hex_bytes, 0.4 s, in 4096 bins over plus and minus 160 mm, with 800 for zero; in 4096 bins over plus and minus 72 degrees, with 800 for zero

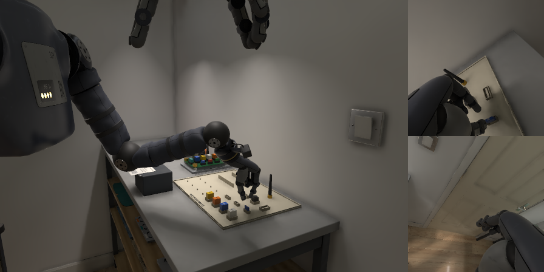R -9 -39 304, 0 100 0, 100 0 6, 96, tips 15 -12 123, 21 106 124, 4 106 125, -13 107 122, -28 104 102. L 129 352 775, 0 100 0, -84 0 -54, 5, tips 15 -33 124, 16 -60 125, 6 -44 74, -10 -40 66, -22 -39 60. Base. Camera 414, 0 21 98, 100 0 0

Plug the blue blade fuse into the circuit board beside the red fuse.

8008008008008008000008008008008008008008008008008008008008008008008068008327FF8007F1F0680080080080080080080080080D800800800800800800800800800
